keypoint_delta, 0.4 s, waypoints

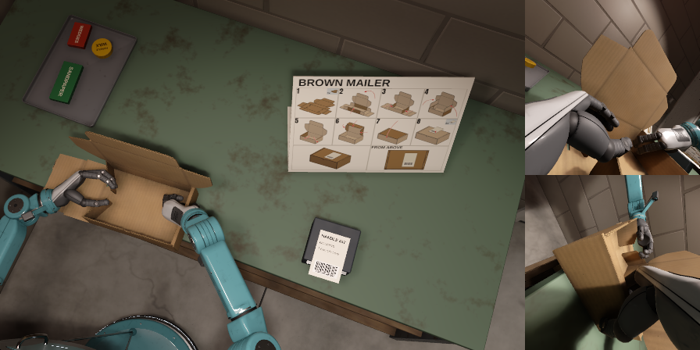R -190 1321 315, 17 87 47, -95 2 31, 20, tips 13 28 122, 21 58 122, 4 67 123. L -385 1280 332, 95 9 -29, -30 18 -94, 28, tips 24 -28 124, 21 -70 125, 6 -72 125. Base. Camera 2173, 0 96 29, 100 0 0

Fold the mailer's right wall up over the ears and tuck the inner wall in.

R501509504477504500515502488t505527491i499489497m500492499 L499513500499500494502500503t491503500i500501500m498502500 B500500500
